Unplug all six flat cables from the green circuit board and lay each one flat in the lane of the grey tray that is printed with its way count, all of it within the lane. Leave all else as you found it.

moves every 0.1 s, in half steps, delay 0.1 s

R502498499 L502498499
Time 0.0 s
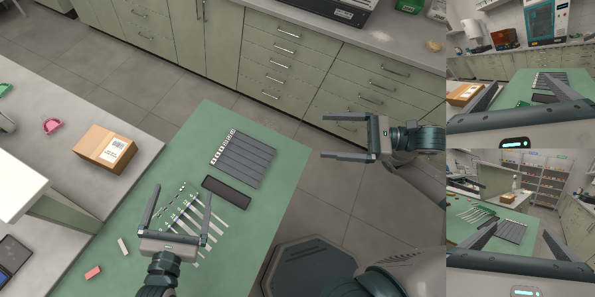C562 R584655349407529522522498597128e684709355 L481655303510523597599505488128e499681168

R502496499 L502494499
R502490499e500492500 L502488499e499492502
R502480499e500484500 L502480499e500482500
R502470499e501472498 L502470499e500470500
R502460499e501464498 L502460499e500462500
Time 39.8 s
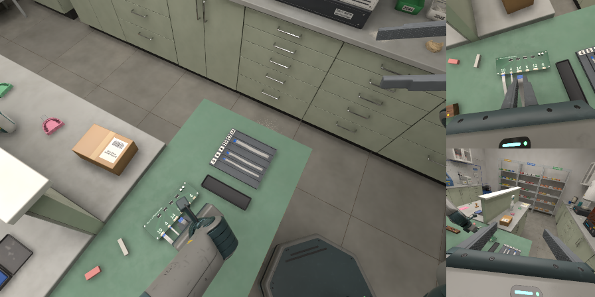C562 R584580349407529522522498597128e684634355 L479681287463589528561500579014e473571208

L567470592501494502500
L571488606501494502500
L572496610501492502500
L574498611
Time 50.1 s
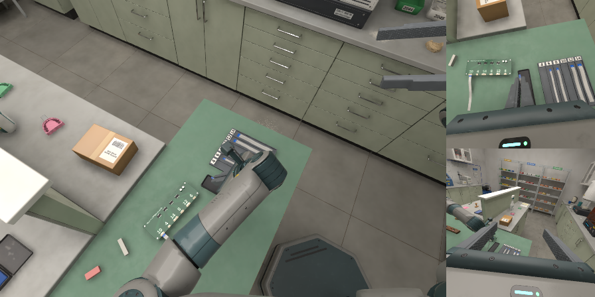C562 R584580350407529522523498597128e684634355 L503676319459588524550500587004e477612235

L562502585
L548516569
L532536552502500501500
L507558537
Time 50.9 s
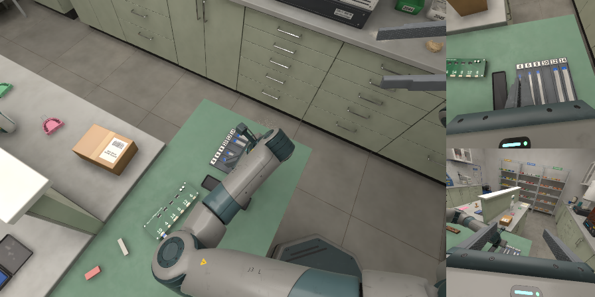C562 R584580349407529522523498597128e684634355 L511689339458588522548501588004e489629256

L485550510
L493532504
hold
hold
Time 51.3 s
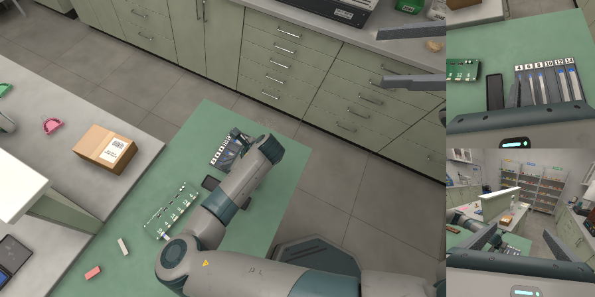C562 R584580350407529522522498597128e684634355 L508697341458588523548500588004e490631255

hold
L502498499500500500510
hold
hold
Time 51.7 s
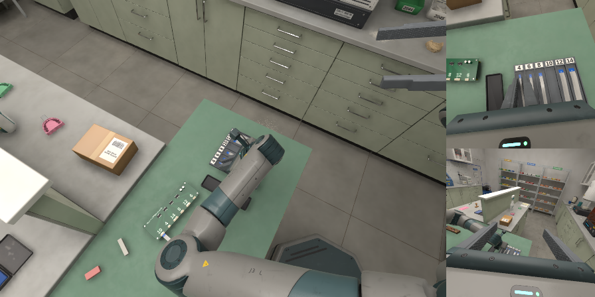C562 R584580349407529522522498597128e684634355 L508698341458588523548500588014e490631255

hold
hold
hold
L507476496500500500505
L511456489
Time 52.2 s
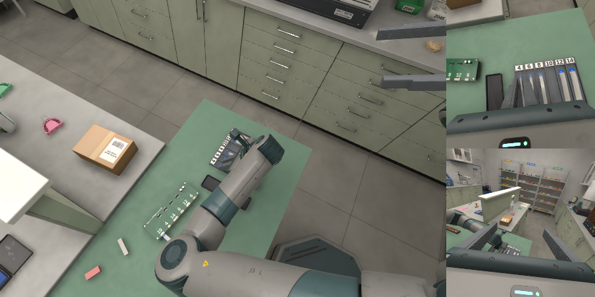C562 R584580350407529522522498597128e684634355 L508698340458588523548500588014e490631255

L505436466500502500500
L489434439
L465452412500506500500
L447474397500506500500
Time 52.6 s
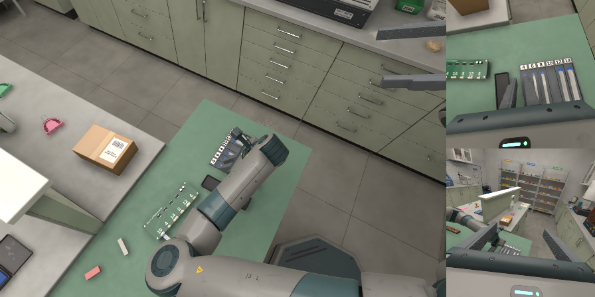C562 R584580350407529522522498597128e684634355 L508688334458588523549500587019e487627252

L434490390500508500500
L431496387498508499500
L429498386498508499500
L431498387498508499500
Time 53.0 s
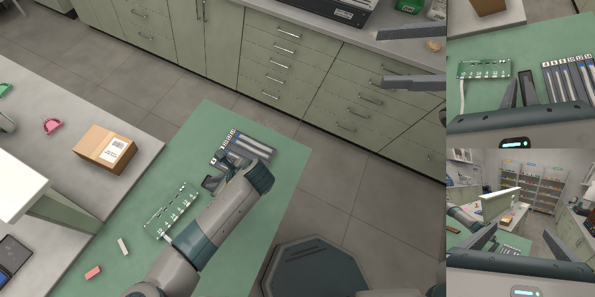C562 R584580349407529522522498597128e684634355 L496686316460588525553500585019e478613233

L429498386500508500500
L431496387500508500500
L429496386500508500500
L431496387498508499500
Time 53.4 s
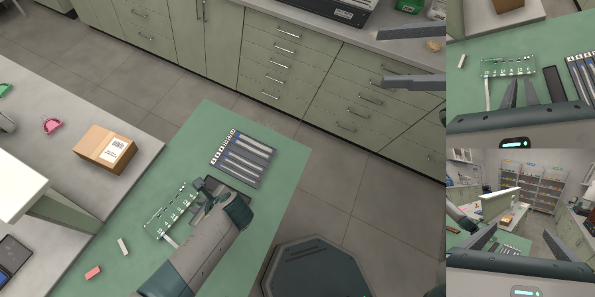C562 R584580349407529522522498597128e684634355 L484687297461588527557500582019e473591215

L430498388498508499500
L434502398498508499500
L441522426
L449540458
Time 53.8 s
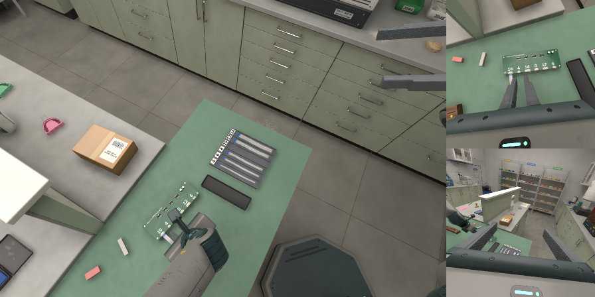C562 R584580349407529522522498597128e684634355 L472687279462588528561501579019e473568207

L462554486
L472552503
L483544508500500500500
L489530510
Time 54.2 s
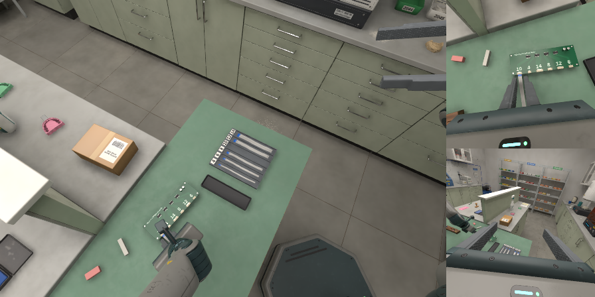C562 R584580350407529522522498597128e684634355 L465696277463588528561500579019e473569207

L495516505
L498506501
hold
hold
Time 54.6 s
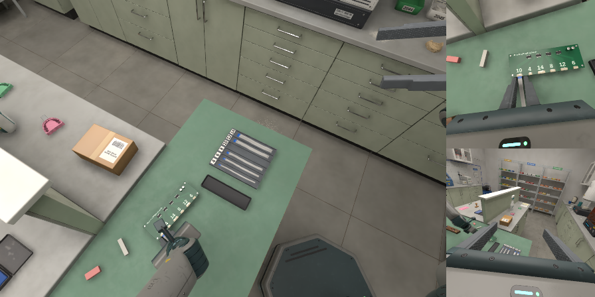C562 R584580349407529522522498597128e684634355 L464699278463588528561501579019e473573208

hold
L502498499500500500488
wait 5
L507496496
L512496493
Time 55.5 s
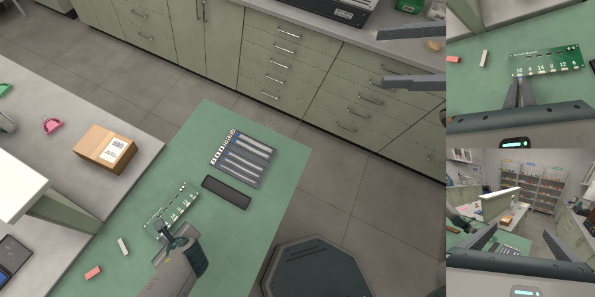C562 R584580349407529522522498597128e684634355 L464699278463588528561501579010e473573208

L517496490
L521496485
L523492483
L516486486
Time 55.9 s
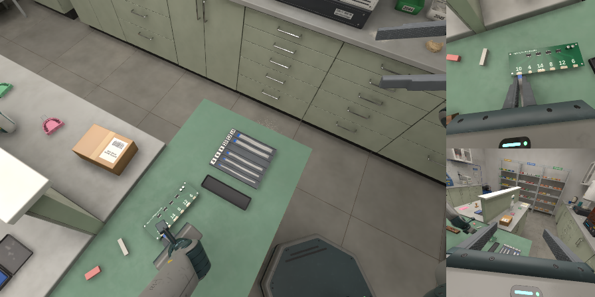C562 R584580350407529522522498597128e684634355 L465699277463588528561501579010e473573208

L513474491
L510464492
L507468496
hold
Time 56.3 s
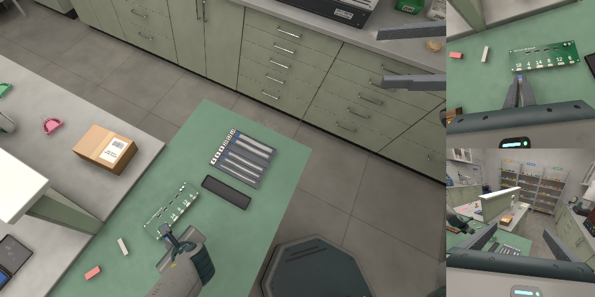C562 R584580350407529522522498597128e684634355 L467696275463588528561501579010e473569207

hold
hold
hold
L503476495
L508452494
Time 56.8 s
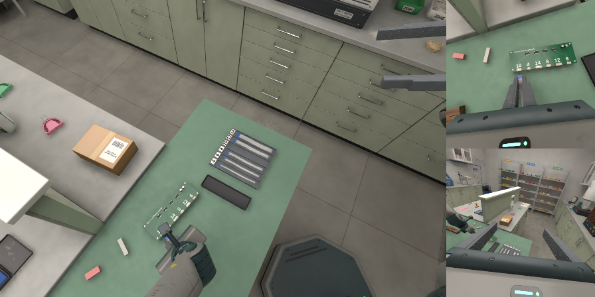C562 R584580349407529522522498597128e684634355 L468694275463588528561500579010e473567207

L514420493
L524404502
L542414530500498500500
L558438563500496500500
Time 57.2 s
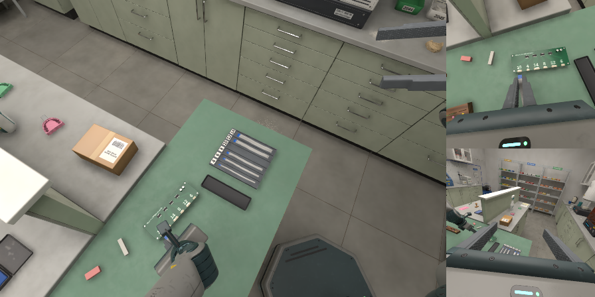C562 R584580349407529522522498597128e684634355 L470683274463588529561500579010e475557206

L570468589500494500500
L572486602502494501500
L575496607502494501500
L577498609501494502500
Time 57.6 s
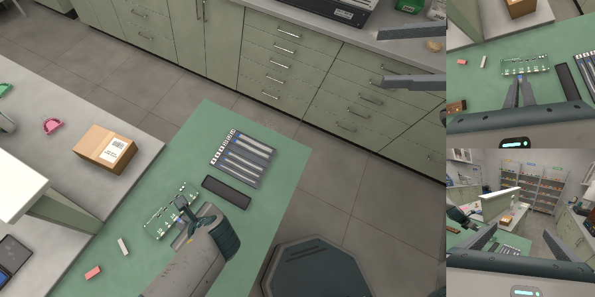C562 R584580350407529522523498597128e684634355 L480675287462588527559500581010e473566208

L577498609501494502500e508686579
L577496609501494502500
L576496611501494502500
L576496611501494502500
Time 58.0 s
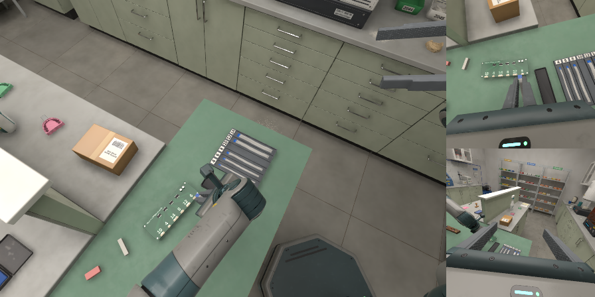C562 R584580349407529522523498597128e684634355 L492676305461588526556500583010e474596219

L577498609501492502500
L577498609501492502500
L577498607501494502500
L577496607501494502500
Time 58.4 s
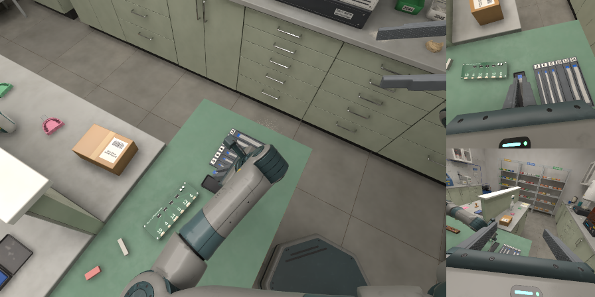C562 R584580350407529522523498597128e684634355 L505676324459588525552500585010e481619240

L574496604502494501500
L571496599502494501500
L565498592
L558502579
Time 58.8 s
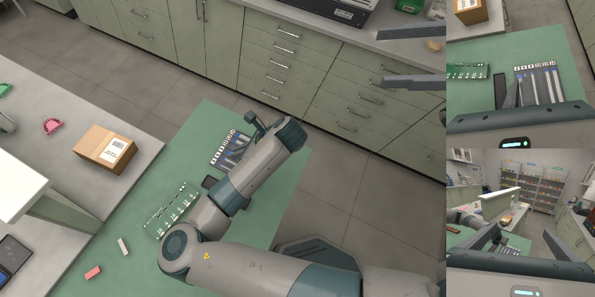C562 R584580350407529522523498597128e684634355 L517676342457587524549500587010e492631263

L541520563
L523538545
L502560533
L485570527
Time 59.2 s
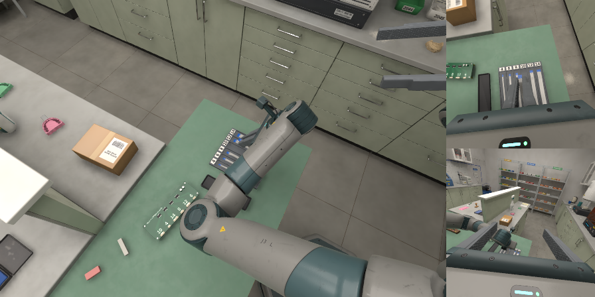C562 R584580350407529522523498597128e684634355 L524679354457587523548501588010e500635275

L474572520
L473566516
L478558513
L485548509
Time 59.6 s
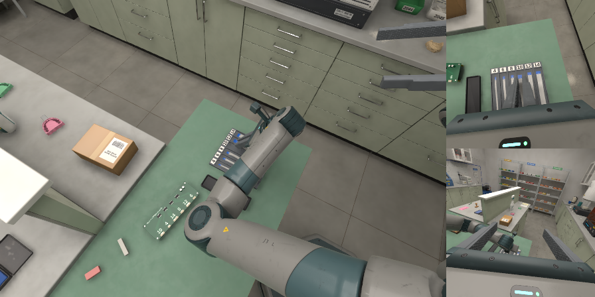C562 R584580350407529522523498597128e684634355 L521691359457587523548500588010e502638274

L493530504
L498514501
hold
hold
